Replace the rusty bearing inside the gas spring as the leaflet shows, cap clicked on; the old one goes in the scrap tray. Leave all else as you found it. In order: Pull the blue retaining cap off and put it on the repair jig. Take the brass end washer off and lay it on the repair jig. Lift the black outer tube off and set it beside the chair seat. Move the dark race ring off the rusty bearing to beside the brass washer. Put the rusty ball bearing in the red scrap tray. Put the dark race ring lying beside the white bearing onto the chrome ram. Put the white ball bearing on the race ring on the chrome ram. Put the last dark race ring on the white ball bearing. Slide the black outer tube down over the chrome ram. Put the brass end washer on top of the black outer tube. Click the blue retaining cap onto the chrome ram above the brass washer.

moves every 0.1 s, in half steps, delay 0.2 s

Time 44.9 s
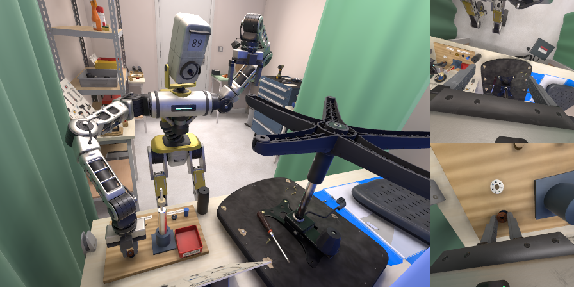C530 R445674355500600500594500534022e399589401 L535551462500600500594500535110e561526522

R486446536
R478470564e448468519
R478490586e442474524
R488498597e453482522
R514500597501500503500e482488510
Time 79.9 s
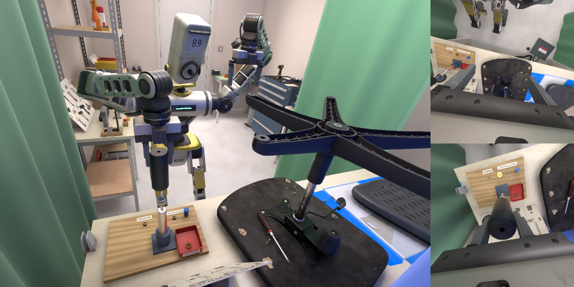C530 R470589368500600500594500534048e413551409 L535551462500600500594500535110e561527522

hold
R500512500
R499530502
R499554502
R500572500e483522489
R500584500e486526489
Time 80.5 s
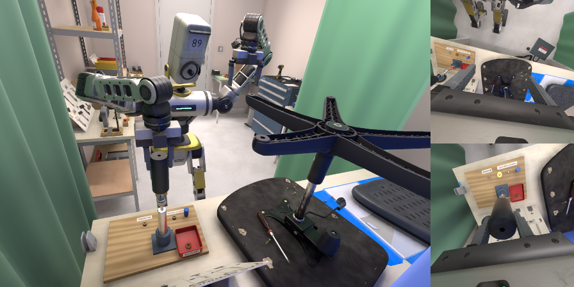C530 R470594369500600500594500534048e411552408 L535551462500600500594500535110e561527522

R500584500e486530489
R499578502e490528489
R500566500
R500550500
R500536500
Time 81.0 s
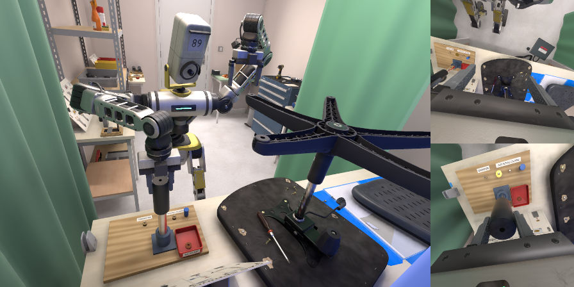C530 R470616369500600500594500534048e408559405 L535551462500600500594500535110e561526522

R500534500
R500538500
R499536502
R500528500
R500514500
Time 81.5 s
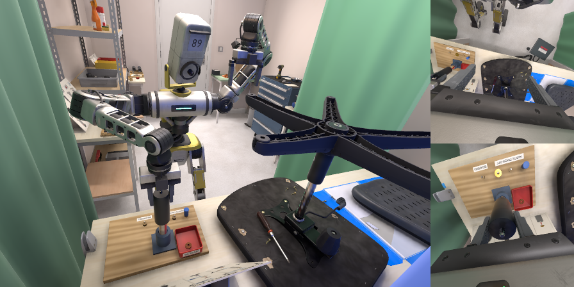C530 R470628369500600500594500534048e407565403 L535551462500600500594500535110e561526522

hold
hold
R500500500500500500516
hold
hold
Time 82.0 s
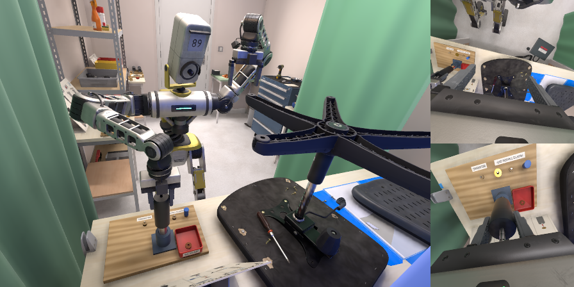C530 R470631369500600500594500534049e407566403 L535551462500600500594500535110e561526522

hold
R500492500
R500480500
R500456500
R499432502
R501416503
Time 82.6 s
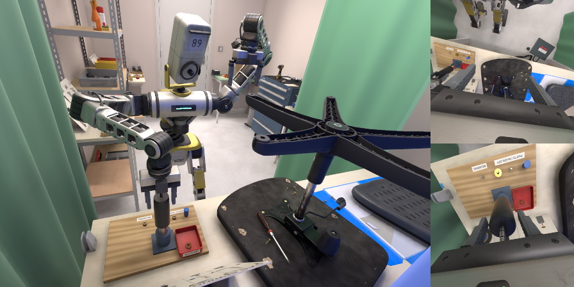C530 R470629369500600500594500534064e407566403 L535551462500600500594500535110e561526522

R500418504
R495438518500500500475e493466515
R488468542
R480498565
R476522582
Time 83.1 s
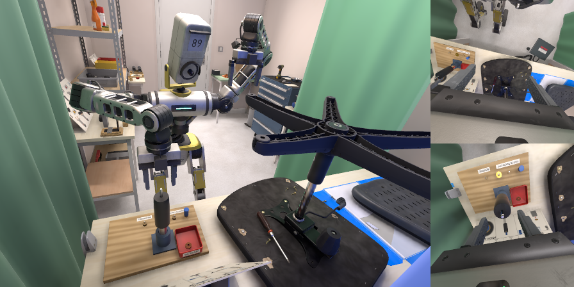C530 R470609370500600500594500534064e407558406 L535551462500600500594500535110e561526522

R477550578
R484574559
R491592537e485526493
R495600518e498530489
R497604505e505538484
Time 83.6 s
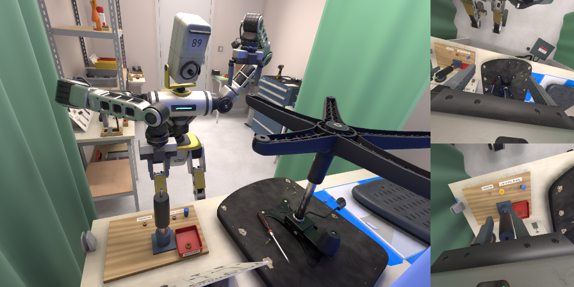C530 R464618389500600499594500534039e395559408 L535551463500600500594500535110e561526522

R499604502e511544483
R500604500e512542484
R500604500
R500600500
R500594500
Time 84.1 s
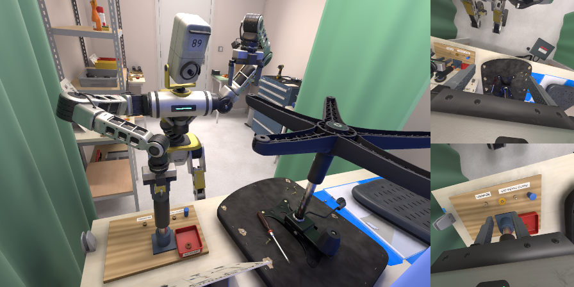C530 R463646391500600500594500534039e396569404 L535551462500600500594500535110e561527522

R500576500
R500552500
R500528500
R500510500
hold
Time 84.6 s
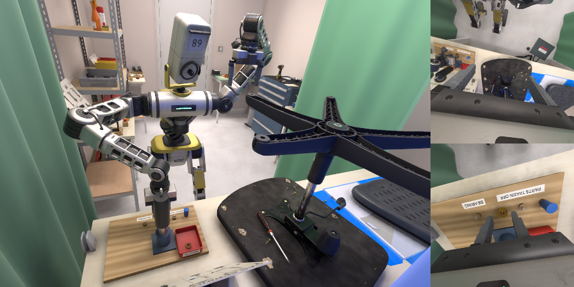C530 R463669391500600500594500534039e400580401 L535551462500600500594500535110e561526522

hold
R500510500
R500518500
R500522500
R500518500
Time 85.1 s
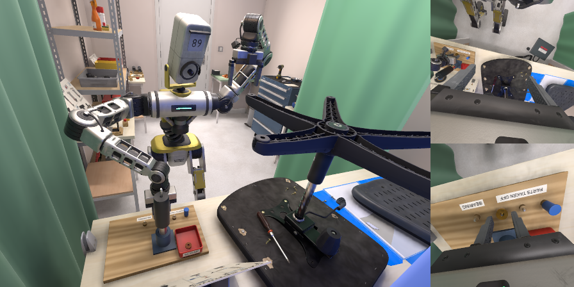C530 R463671391500600500594500534039e401581401 L535551462500600500594500535110e561526522

R500510500
hold
hold
R499500502500500500461
hold
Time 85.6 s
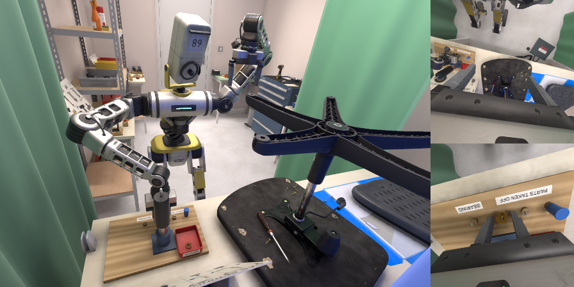C530 R463674391500600500594500534039e402583401 L535551462500600500594500535110e561526522

R500500500
hold
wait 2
R500486500
R500466500
R500438500e487462506
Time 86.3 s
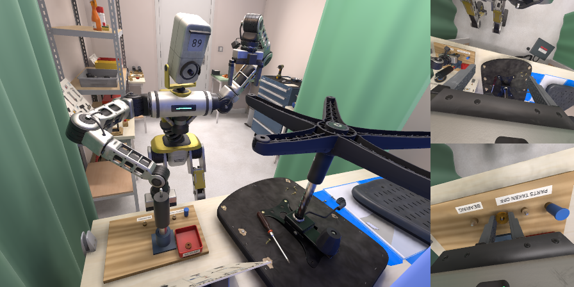C530 R463674391500600500594500534027e402583401 L535551462500600500594500535110e561526522

R500414500e485450509
R500400500e482448513
R500394500
R500392500
R500392500
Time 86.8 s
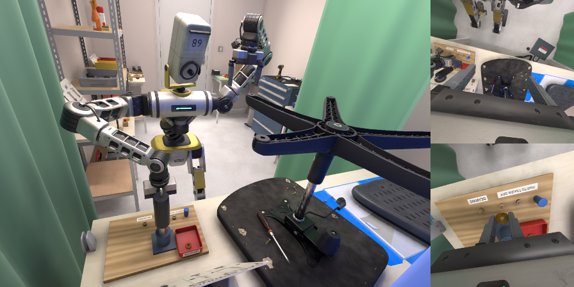C530 R463656391500600499594500534027e398573403 L535551462500600500594500535110e561527522

R500394500
R502394497e496454517
R504396486e506454516
R509402470
R516420446
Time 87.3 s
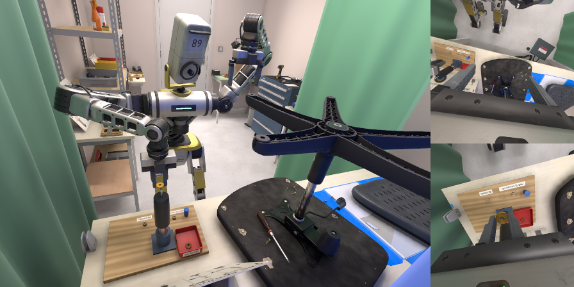C530 R463627391500600500594500534027e394561407 L535551462500600500594500535110e561526522

R522440424
R524468418
R521492426
R513512449
R506522475
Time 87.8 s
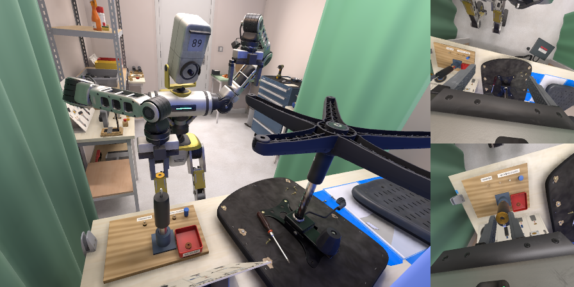C530 R468607376500600501594500534027e403556407 L535551462500600500594500535110e561527522

R503518492
hold
R500502500
hold
hold
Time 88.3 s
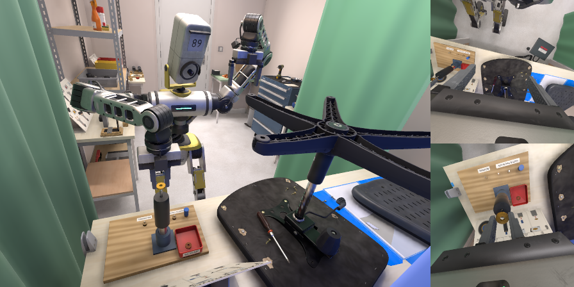C530 R470610369500600500594500534027e408559405 L535551462500600500594500535110e561527522

hold
R500506500
R500514500
R500518500e500500500
R500520500
R499524502
R498532499
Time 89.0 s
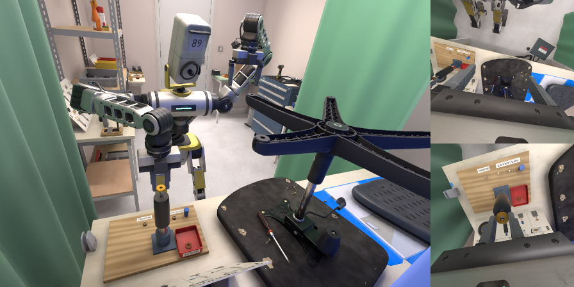C530 R470613369500600500594500534027e408559405 L535551462500600500594500535110e561527522

R500530500
R500522500
R500512500
hold
hold
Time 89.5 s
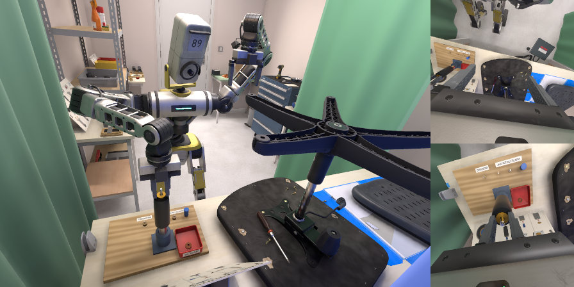C530 R470620369500600500594500534027e407562404 L535551462500600500594500535110e561527522

R500500500500500500510
hold
hold
hold
R500498500
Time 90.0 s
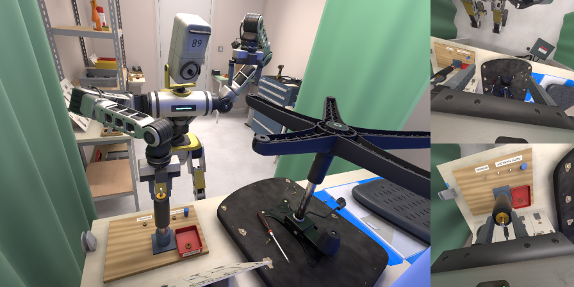C530 R470620369500600500594500534037e407562404 L535551462500600500594500535110e561527522

R500486500
R502468501
R502448504
R505440510500500500496
R519456533
R533478556
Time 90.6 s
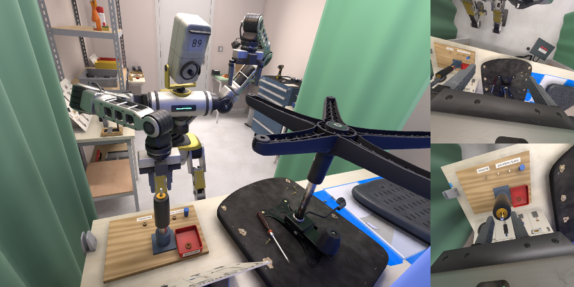C530 R470612369500600500594500534037e407560405 L535551462500600500594500535110e561527522

R543498577e513478509
R550510589e519480507
R549530586e525492502
R543550577e525504497
R532574558e524516492
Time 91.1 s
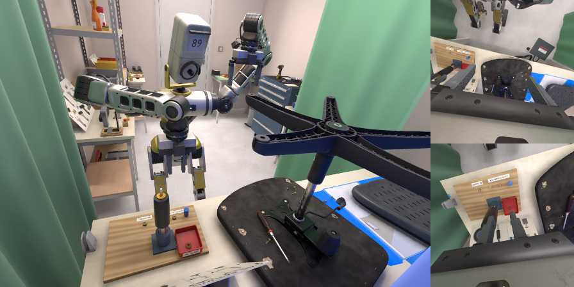C530 R481609388500600499594500534033e410554407 L535551463500600500594500535110e561526522

R521592537
R510604518
R505608508
R501608503
R500606500e518544487
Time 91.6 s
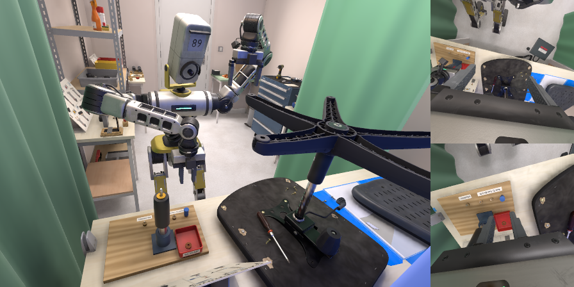C530 R487633399500600500594500534033e417560405 L535551462500600500594500535110e561526522

R500602500
R500592500
R498568499
R499542497
R500520500
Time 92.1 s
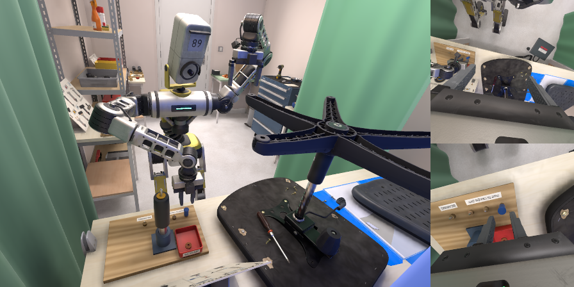C530 R487660400500600500594500534033e421573401 L535551462500600500594500535110e561527522

hold
hold
hold
R500510500
R500520500
R500532500
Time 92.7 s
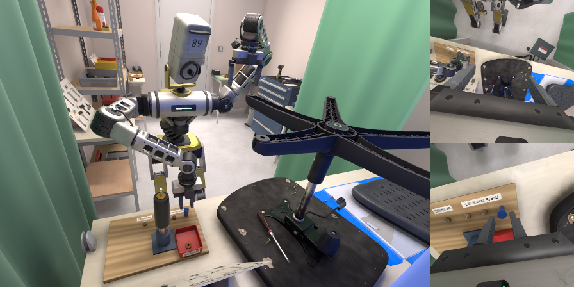C530 R487664400500600500594500534033e422576401 L535551462500600500594500535110e561527522

R500538500
R500534500
R498522499
R500510500
hold
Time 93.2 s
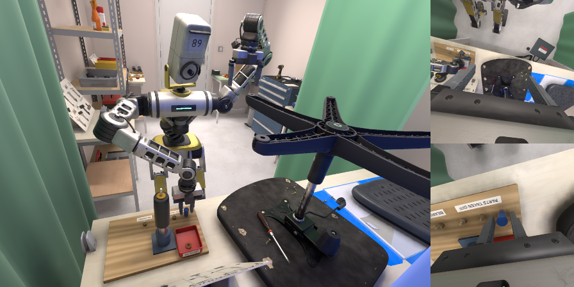C530 R487672400500600500594500534033e424581400 L535551462500600500594500535110e561527522

hold
R500498500500500500467
hold
R500500500
hold
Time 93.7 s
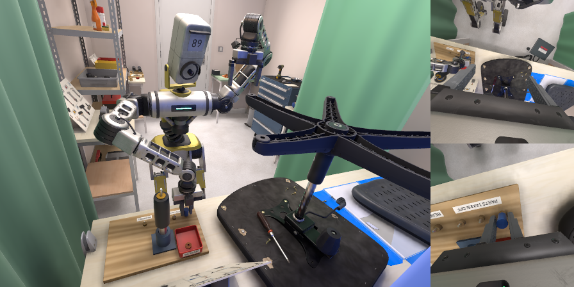C530 R487673400500600500594500534021e424582400 L535551462500600500594500535110e561527522

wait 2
R500486500
R500468500
R500438500
R500416500e487448506
R500402500e485440509
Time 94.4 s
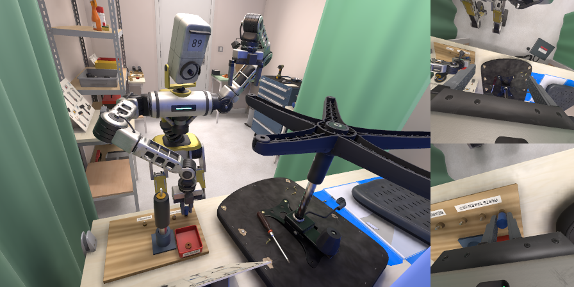C530 R487670400500600500594500534020e423580400 L535551462500600500594500535110e561527522

R500396500
R500394500
R500394500
R498394499
R498394496e488452519
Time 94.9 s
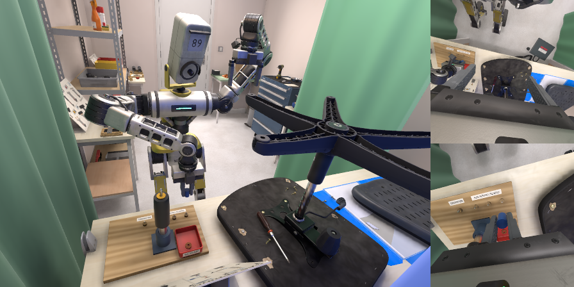C530 R487643400501600500594500534020e418566403 L535551462500600500594500535110e561526522

R493398486e488456519
R485404471e485466516
R474418452e481478511
R463438431
R456462417
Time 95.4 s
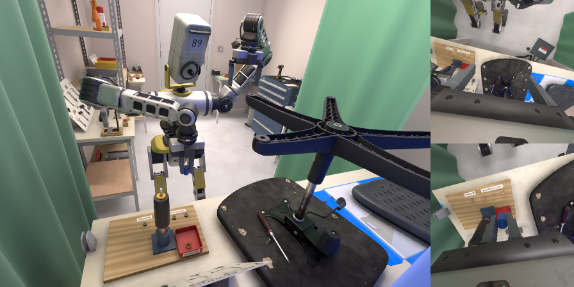C530 R485615396500600500594500534020e414554407 L535551463500600500594500535110e561527522

R450484411
R452498415
R461504428
R474514455
R490522479
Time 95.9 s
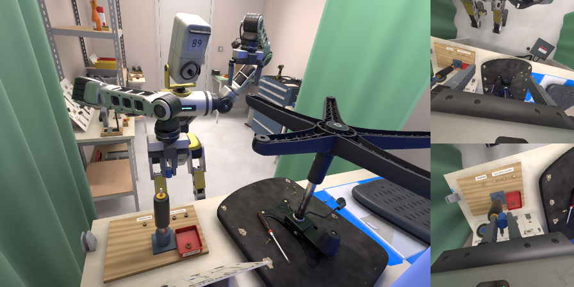C530 R473605375500600500594499534020e409555407 L535551462500600500594500535110e561527522

R497516493
hold
hold
hold
hold
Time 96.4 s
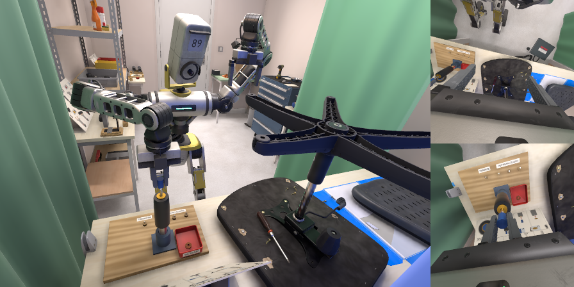C530 R470609369500600500594500534020e408558406 L535551462500600500594500535110e561527522

R500508500
R500516500
R500520500
R500520500
R500526500e499504497
R500530500
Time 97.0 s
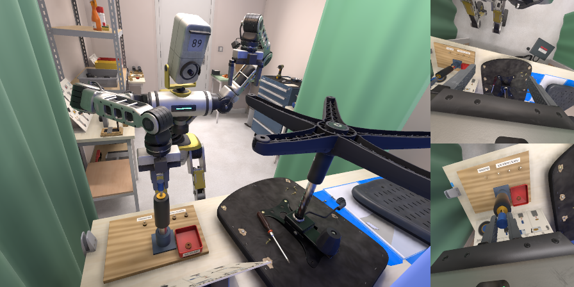C530 R470612369500600500594500534020e408559405 L535551462500600500594500535110e561527522

R502526501
R500520500
R500514500
R500518500
hold
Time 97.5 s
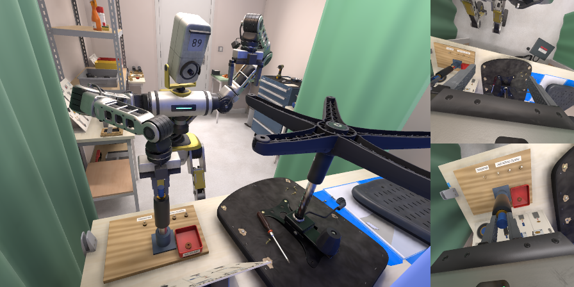C530 R470617369500600500594500534020e407561405 L535551463500600500594500535110e561526522

R500518500
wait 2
R498512499
R498506499
R500502500
R500496500
hold
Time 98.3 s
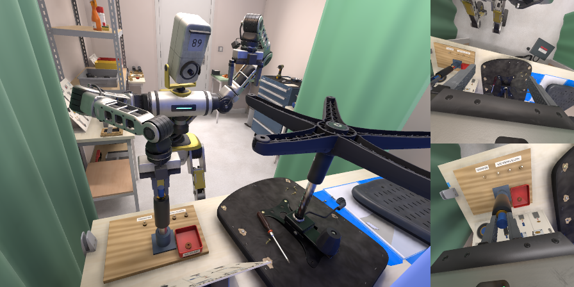C530 R470618369500600500594500534020e407561405 L535551463500600500594500535110e561526522

hold
hold
R500496500500500500520
hold
hold
hold
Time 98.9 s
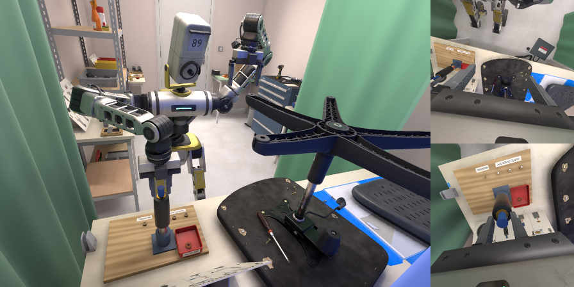C530 R470617369500600500594500534041e407561405 L535551462500600500594500535110e561526522

R500492500500500500540
R499476502500500500540
R499450502500500500540
R500422504
R492414523
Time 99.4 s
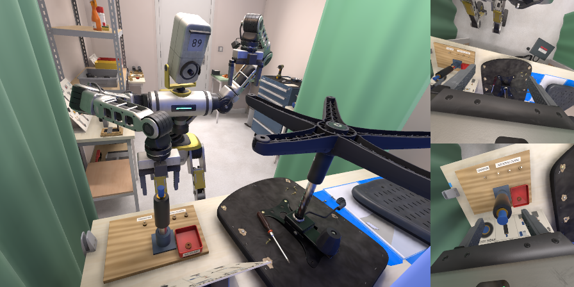C530 R470613369500600500594500534095e407560405 L535551462500600500594500535110e561526522

R482426555e472458525
R472446577e451462528
R467464588e442474527
R471476579
R480486558
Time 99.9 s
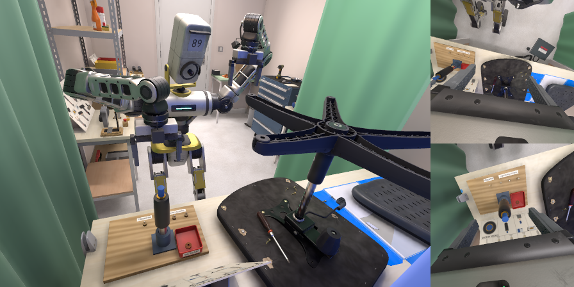C530 R465594381500600499594500534110e402551410 L535551463500600500594500535110e561527522

R488494533
hold
R499500502
hold
hold
